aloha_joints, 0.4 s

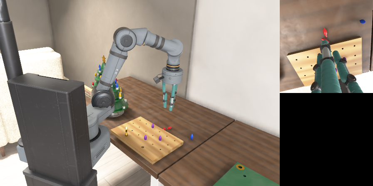R joints 5 51 15 96 -23 82 -82, 404 -293 141, 0 1 -100, 3 -100 -1, 29. Torso joints 662. Base. Camera -592 -503 664, 85 32 -41, 36 -93 1
[0.095, 0.885, 0.261, 1.680, -0.406, 1.432, -1.424, 0.23, 0.662, 0.000, 0.000, 0.000]

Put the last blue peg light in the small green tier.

[0.227, 0.923, 0.488, 1.544, -0.362, 1.303, -1.545, 0.23, 0.661, 0.000, 0.000, 0.000]
